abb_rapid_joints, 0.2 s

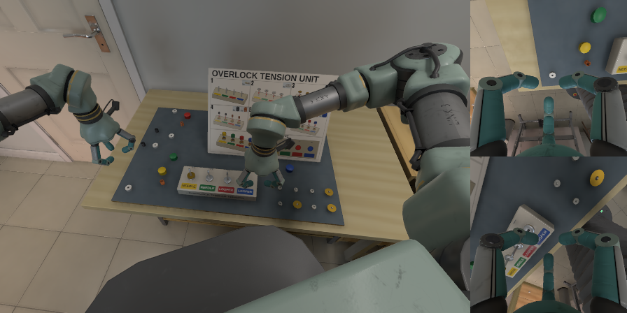R joints 90 44 -113 121 -127 84 74, 405 -198 108, 1 0 -100, -95 31 -1, 36, tips 0 -26 133, 23 13 133, -23 13 133. L joints 86 25 -99 67 -118 94 -77, 612 185 140, 0 0 -100, 0 -100 0, 36, tips 0 26 133, 23 -13 133, -22 -13 133. Torso joints 393. Base. Head -18 51. Camera 99 -24 661, 59 -20 -79, -32 -95 0
T_ROB_R: MoveAbsJ [89.9,43.6,-113.0,121.5,-127.4,83.7,74.1], vmax, fine, tool0;
T_ROB_R: g_MoveTo 36.1;
T_ROB_R: Set_thumb [0.0,-25.9,132.8];
T_ROB_R: Set_index [22.6,12.9,132.8];
T_ROB_R: Set_middle [-22.7,12.9,132.8];
T_ROB_L: MoveAbsJ [86.2,25.2,-98.6,66.7,-117.7,94.4,-76.6], vmax, fine, tool0;
T_ROB_L: g_MoveTo 36.0;
T_ROB_L: Set_thumb [0.0,26.2,132.7];
T_ROB_L: Set_index [22.5,-12.7,132.8];
T_ROB_L: Set_middle [-22.5,-12.7,132.8];
Set_torso [393.1];
Set_base [0.0,0.0,0.0];
Set_head [-18.4,51.5];

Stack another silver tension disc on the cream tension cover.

T_ROB_R: MoveAbsJ [90.7,54.3,-116.4,128.0,-130.1,82.3,68.3], vmax, fine, tool0;
T_ROB_R: g_MoveTo 36.2;
T_ROB_R: Set_thumb [0.0,-26.7,132.8];
T_ROB_R: Set_index [22.7,13.1,132.7];
T_ROB_R: Set_middle [-22.7,13.0,132.7];
T_ROB_L: Set_thumb [0.0,26.6,132.8];
T_ROB_L: Set_index [22.6,-12.8,133.2];
T_ROB_L: Set_middle [-22.6,-12.8,133.2];
